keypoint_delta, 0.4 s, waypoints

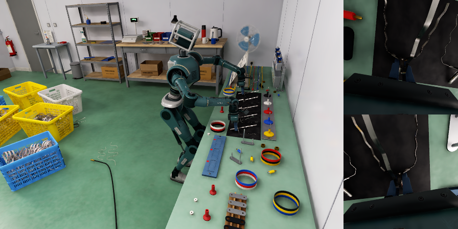R 407 868 1362, 17 98 -5, -27 0 -96, 10. L 626 868 1981, 16 98 -7, -36 0 -93, 10. Base. Camera 887, -3 47 88, 100 6 0

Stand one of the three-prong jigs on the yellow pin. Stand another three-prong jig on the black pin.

R489477505529491478535490498 L488477503536491499529490480 B500500500
